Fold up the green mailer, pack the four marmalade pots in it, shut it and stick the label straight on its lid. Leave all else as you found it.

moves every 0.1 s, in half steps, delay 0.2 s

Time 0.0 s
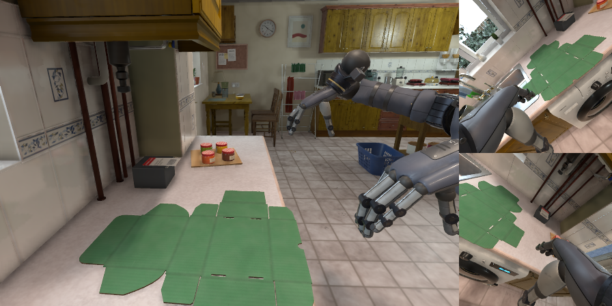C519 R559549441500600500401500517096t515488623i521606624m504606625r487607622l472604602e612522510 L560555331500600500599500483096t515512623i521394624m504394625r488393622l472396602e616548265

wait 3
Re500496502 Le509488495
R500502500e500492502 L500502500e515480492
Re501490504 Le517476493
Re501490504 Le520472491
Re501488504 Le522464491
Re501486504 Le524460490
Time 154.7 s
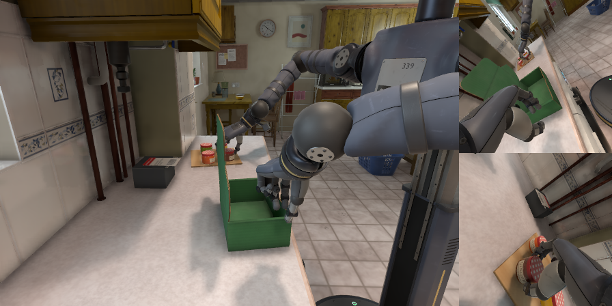C519 R495588511477595523410489457052t515511624i523580625m506577625r490541566l479539559e578498553 L523565359498599510520510402024t515472624i524434626m506434625r490460567l478461559e589497290

Rt501519497i500491499m500492498
Rm500492498r500500497l501500497
Rt501518497i499489498m500490497r500500497l500500497
Rr500500497
Rm500491498r500500497l500500498
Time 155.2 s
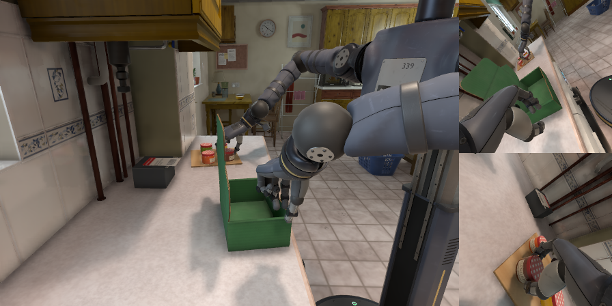C519 R495588511477595523410489457048t515515624i524578625m506577625r490541562l479539556e578498553 L523565359498599510520510402024t515472624i524434626m506434625r490460567l478461559e589497290

Ri499490499r500500497l500501498
hold
Rr500501497l500501498
R500494500
R500466500
R500436500500498500500t502518497r499501499l500501499
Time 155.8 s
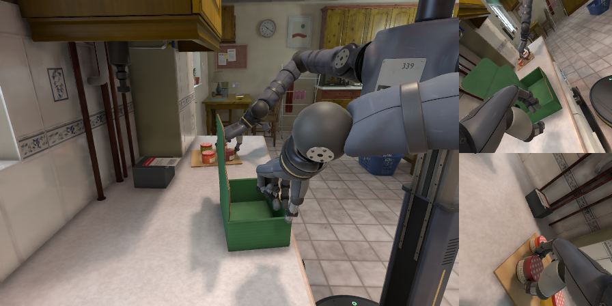C519 R495588511477595523410489457048t515515624i524578625m507577625r490541558l479540552e578498553 L523565359498599510520510402024t515472624i524434626m506434625r490460567l478461559e589497290

R502430496500496500500
R504438492500494500500
R511450479500488500500
R520458461500484500500r500501499
R528464440500482500500
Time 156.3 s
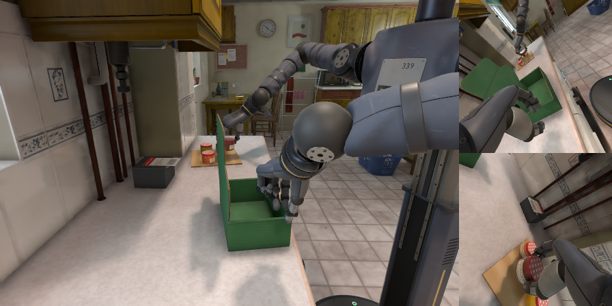C519 R496573510476594522412489454048t515515624i524578625m507577625r490542557l478541551e582485553 L523565359498599510520510402024t515472624i524434626m506434625r490460567l478461559e589497290

R532472432500482500500
R523484455
hold
R500500500
hold
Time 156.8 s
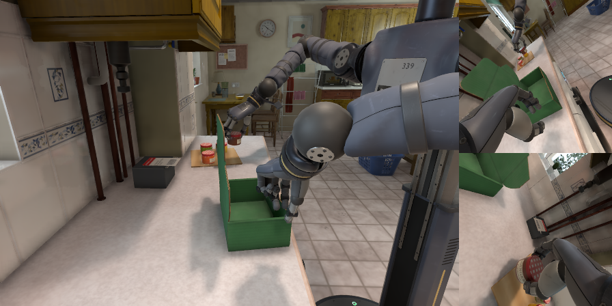C519 R502565497473594519419489443048t515514624i524578625m507577625r490543556l478541551e583483553 L523565359498599510520510402024t515472624i524434626m506434625r490460567l478461559e589497290

hold
hold
R502498498
hold
hold
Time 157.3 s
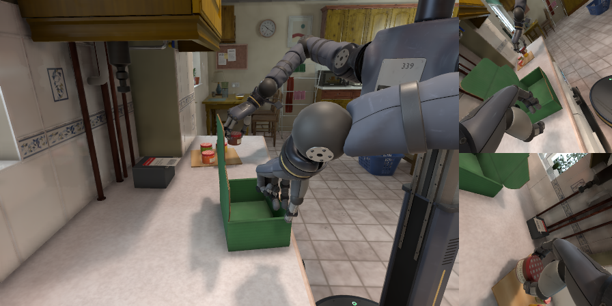C519 R502566497473594519419489443048t515514624i524578625m507577625r490543556l478541551e583483553 L523565359498599510520510402024t515472624i524434626m506434625r490460567l478461559e589497290

hold
R510498461500484500500
R519496421500470500500
R520496405500466500500
R518496405500466500500
R518498407500466500500
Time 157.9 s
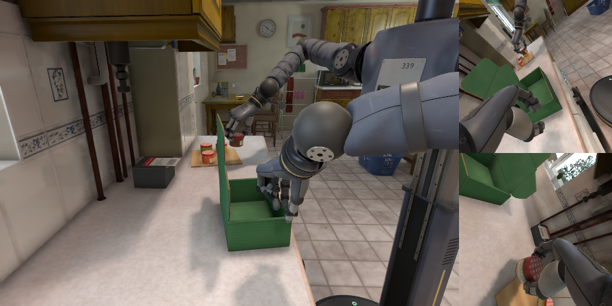C519 R505565486471594515427489432048t515514624i524578625m507577625r490543556l478541551e579489553 L523565359498599510520510402024t515472624i524434626m506434625r490460567l478461559e589497290

R516498407498466500500
R514498407498466500500
R510498404500466502500e456620463
R508498402500466502500
R508498402500466500500
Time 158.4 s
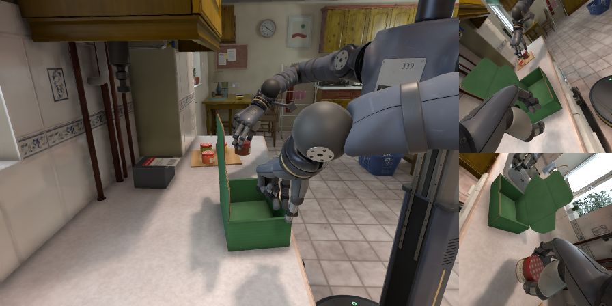C519 R509565460468595505453488413048t515514624i524578625m507577625r490543556l478541551e570521548 L523565359498599510520510402024t515472624i524434626m506434625r490460567l478461559e589497290

R508498402498468500500
R504498400498470500500
R504500396500474500500
R503500392500476500500
R501502390500476500500
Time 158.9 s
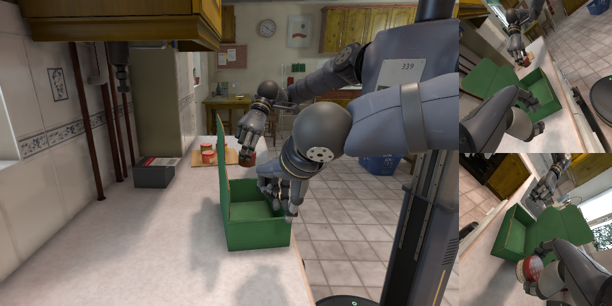C519 R510565432468595495481488403048t515514624i524578625m507577625r490543556l478541551e553542528 L523565359498599510520510402024t515472624i524434626m506434625r490460567l478461559e589497290

R501502392498476500500
R498504398498478502500
R494508405498478502500
R487524417500480500500
R478544429500482500500
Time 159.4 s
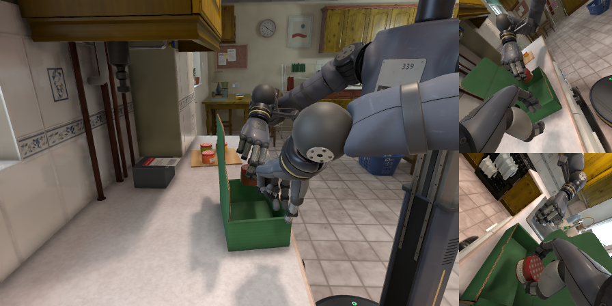C519 R510566402469594488503488401048t515514624i524578625m507577625r490543556l478541551e539549502 L523565359498599510520510402024t515472624i524434626m506434625r490460567l478461559e589497290

R477560455498488500500
R479566481498494500500
R488564499
R498558504
R500542502
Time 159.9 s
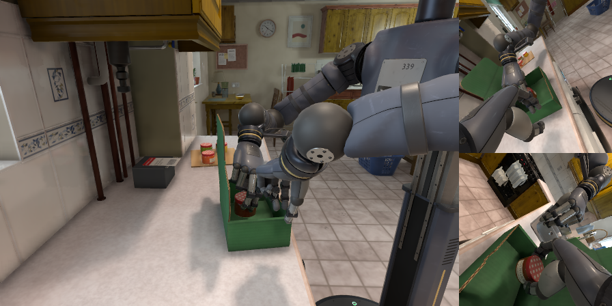C519 R505580389472595484515488402048t515514624i524578625m507577625r490543556l478541551e539553493 L523565359498599510520510402024t515472624i524434626m506434625r490460567l478461559e589497290

R500528500
R500514500
Rt500514498i499492499m500494499
R502500502t500505500i500497500m500498500
Rt500499500i500501500m500501500
